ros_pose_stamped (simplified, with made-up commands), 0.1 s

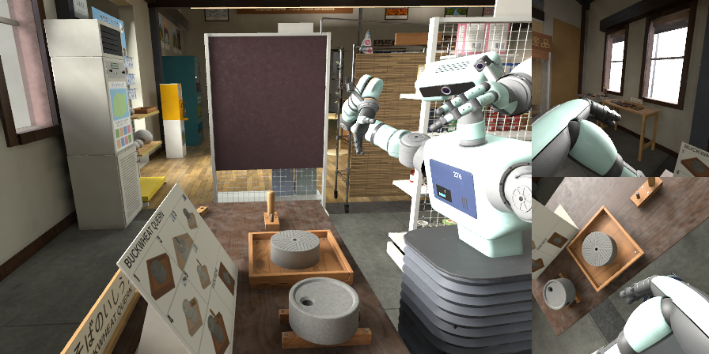R 353 -102 357, 16 95 -27, 23 -30 -93, 81, tips 13 -10 103, 18 89 104, 3 90 105. L 451 375 457, 82 -24 -52, -45 -84 -31, 81, tips 13 10 103, 18 -89 104, 3 -89 105. Base. Camera 784 857 517, -13 -96 -26, -99 14 -2
right_pose: {position: {x: 0.3534, y: -0.1022, z: 0.3573}, orientation: {x: -0.795, y: -0.043, z: -0.134, w: 0.591}}
right_gripper: {position: 0.0806}
right_thumb: {thumb_x: 0.0126, thumb_y: -0.0104, thumb_z: 0.1033}
right_index: {index_x: 0.0178, index_y: 0.0890, index_z: 0.1043}
right_middle: {middle_x: 0.0034, middle_y: 0.0896, middle_z: 0.1053}
left_pose: {position: {x: 0.4513, y: 0.3749, z: 0.4570}, orientation: {x: -0.825, y: 0.282, z: -0.489, w: 0.020}}
left_gripper: {position: 0.0806}
left_thumb: {thumb_x: 0.0127, thumb_y: 0.0103, thumb_z: 0.1033}
left_index: {index_x: 0.0178, index_y: -0.0890, index_z: 0.1043}
left_middle: {middle_x: 0.0034, middle_y: -0.0895, middle_z: 0.1053}
base: {forward: 0.0000, left: 0.0000, turn_left: 0.000}

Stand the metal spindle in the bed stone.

right_pose: {position: {x: 0.3579, y: -0.0963, z: 0.3548}, orientation: {x: -0.705, y: 0.188, z: 0.019, w: 0.684}}
left_pose: {position: {x: 0.4514, y: 0.3749, z: 0.4567}, orientation: {x: -0.825, y: 0.282, z: -0.489, w: 0.020}}
base: {forward: 0.0000, left: 0.0002, turn_left: 0.000}
